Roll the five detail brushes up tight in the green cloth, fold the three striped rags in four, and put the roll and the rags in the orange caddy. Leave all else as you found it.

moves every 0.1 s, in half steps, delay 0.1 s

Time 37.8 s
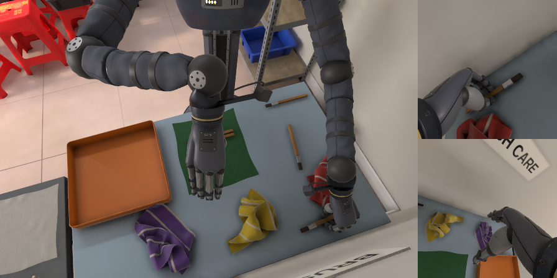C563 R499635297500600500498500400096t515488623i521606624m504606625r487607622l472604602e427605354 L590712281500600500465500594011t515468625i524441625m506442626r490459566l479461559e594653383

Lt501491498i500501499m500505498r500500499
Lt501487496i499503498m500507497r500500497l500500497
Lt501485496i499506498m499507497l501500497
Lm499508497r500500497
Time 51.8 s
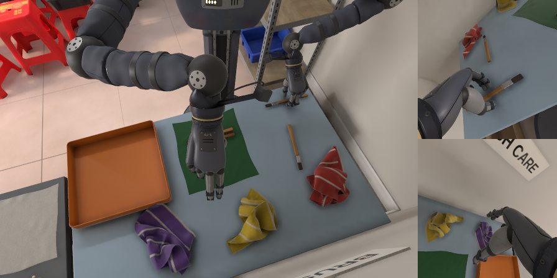C563 R499635297500600500498500400096t515488623i524605624m506606625r490540566l479539559e427605354 L573711401500600500471500596031t515476625i524431625m507430626r490460566l478460559e636626441

Li500505500m500506500
Lt500495500i500507500m500506500
Lt500495500i500507500m500506500
Li500506500m500506500
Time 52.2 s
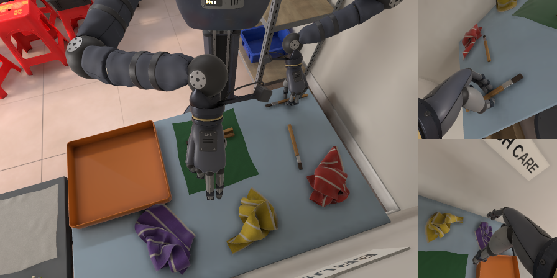C563 R499635297500600500498500400096t515488623i524605624m506606625r490540566l479539559e427605354 L573712401500600500471500596019t515470625i524436626m507437626r490460566l478460559e636627441

Lt500495500i500507500m500506500
Lt500497500i500507500m500506500
Lt500497499i500503499m499502499
Lt501491497i499503498m499503498r500500499l501500499
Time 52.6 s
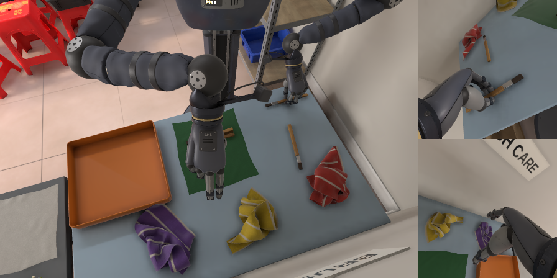C563 R499635297500600500498500400096t515488623i524605624m506606625r490540566l479539559e427605354 L573712401500600500471500596010t515468625i524443627m507443626r490460566l478460559e636627441

Lt501485495i498504497m499504497r500500497l501500497
Lt501485495i498506497m500506497
Li499508498m500507497r500500497
Lr500500497l500500498
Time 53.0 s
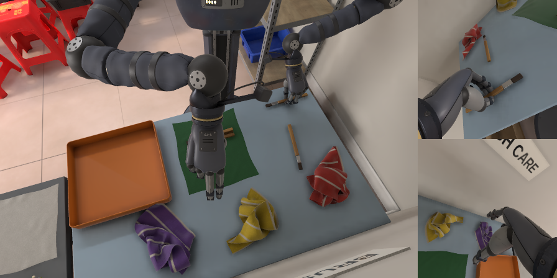C563 R499635297500600500498500400096t515488623i524605624m506606625r490540566l479539559e427605354 L573712401500600500471500596008t515466624i523442626m506443626r490460564l479460557e636627441

Li499508497l500500498
Lr500500497l500499498
hold
Lr500499497l500499498
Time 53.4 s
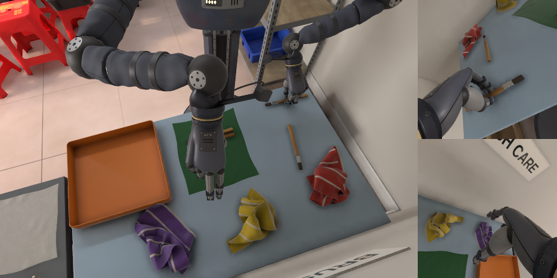C563 R499635297500600500498500400096t515488623i524605624m506606625r490540566l479539559e427605354 L573712401500600500471500596008t515466624i524443626m507443626r490460561l479460555e636627441

hold
hold
Lt502486496r500499498l500499498
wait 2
Lr499499499
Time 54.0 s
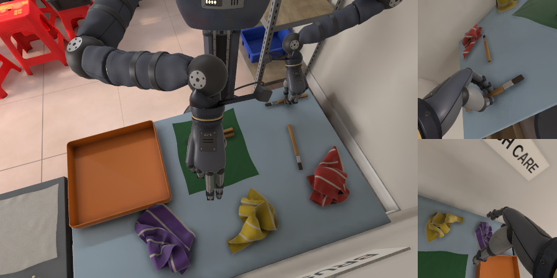C563 R499635297500600500498500400096t515488623i524605624m506606625r490540566l479539559e427605354 L573712401500600500471500596008t515466624i524443625m507443626r490459557l478458551e636627441

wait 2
L498496500
L498494500
L497488497
L495482495
